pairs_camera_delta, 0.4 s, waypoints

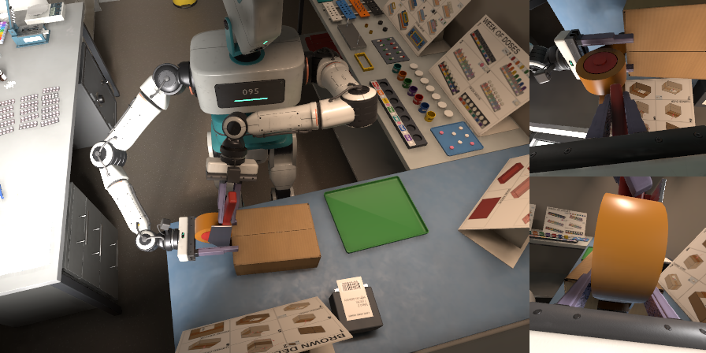R -96 183 1036, 99 -4 12, 10 84 -54, 76. L -104 113 918, -13 93 35, 97 4 26, 22. Base. Camera 1086, -1 -54 -84

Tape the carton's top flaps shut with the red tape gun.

R: position x=-2 y=+8 z=+14 rotation rx=-0.1 ry=-2.2 rz=+1.7 grip=+1 | L: position x=+13 y=-5 z=-7 rotation rx=+0.1 ry=+0.0 rz=+0.0 grip=-22
